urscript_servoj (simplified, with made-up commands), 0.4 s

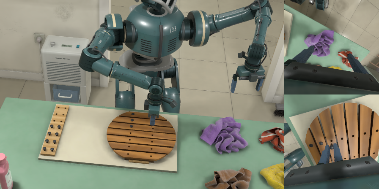R joints 102 26 -109 100 -81 75 -5, 447 -80 871, 0 0 -100, 97 -25 0, 14. L joints -30 129 32 100 122 -80 28, 438 338 1018, 0 0 -100, 0 100 0, 110. Torso joints 324. Base. Camera 1766 -457 2218, -73 18 -66, 18 98 6
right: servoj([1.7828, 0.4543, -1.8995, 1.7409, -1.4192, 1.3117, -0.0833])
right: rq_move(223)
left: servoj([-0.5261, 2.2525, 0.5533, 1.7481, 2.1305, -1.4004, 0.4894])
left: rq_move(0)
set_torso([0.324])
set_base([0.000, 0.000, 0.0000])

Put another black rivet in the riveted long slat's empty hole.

right: servoj([1.7615, 0.4354, -1.9063, 1.7200, -1.4340, 1.2976, -0.0908])
right: rq_move(239)
